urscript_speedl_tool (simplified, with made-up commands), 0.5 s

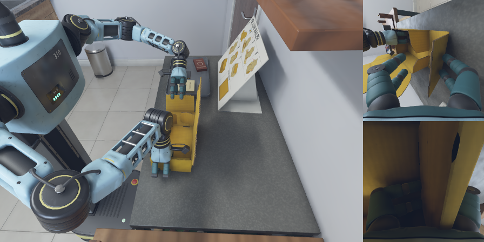R -85 641 369, -1 98 -19, -11 -19 -98, 4, tips 19 -8 105, 19 11 107, -19 12 107, -19 -8 104. L -35 552 659, -7 57 -82, 5 82 57, 69, tips 18 44 131, 19 -41 131, -19 -42 131, -19 42 131. Base. Camera 1494, -3 72 69, 100 4 0

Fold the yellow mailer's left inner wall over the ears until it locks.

right: speedl(in_tool([0.000, 0.000, 0.000, 0.00, 0.00, 0.00]), a=5)
right: rq_move(255)
right: set_thumb([0.000, -0.002, 0.002])
right: set_index([0.000, 0.000, 0.000])
right: set_middle([0.000, 0.000, 0.000])
right: set_ring([0.000, 0.000, 0.002])
left: speedl(in_tool([-0.001, 0.112, -0.121, -0.55, 0.00, 0.00]), a=5)
left: rq_move(82)
left: set_thumb([0.000, 0.000, 0.000])
left: set_index([0.000, -0.002, 0.000])
left: set_middle([0.000, 0.000, 0.000])
left: set_ring([0.000, 0.000, 0.000])
set_base([0.000, 0.000, 0.000])
